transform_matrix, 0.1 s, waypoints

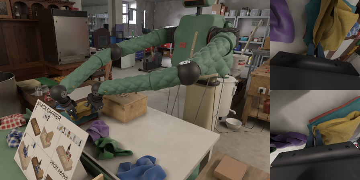R 979 -181 72, -41 -16 -90, -1 -98 18, 7. L 858 -193 74, 0 -50 -86, 14 -85 50, 7. Camera 1325 798 616, -60 -72 -35, -77 63 2
right matrix: 0.912 -0.008 -0.411 0.979 -0.080 -0.984 -0.157 -0.181 -0.403 0.176 -0.898 0.072; gripper: 0.007
left matrix: 0.990 0.138 0.005 0.858 0.122 -0.855 -0.505 -0.193 -0.065 0.500 -0.863 0.074; gripper: 0.007

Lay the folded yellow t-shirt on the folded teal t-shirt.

right matrix: 0.915 0.006 -0.404 0.966 -0.075 -0.980 -0.184 -0.178 -0.397 0.199 -0.896 0.061
left matrix: 0.989 0.147 0.003 0.845 0.129 -0.853 -0.506 -0.192 -0.071 0.501 -0.863 0.063
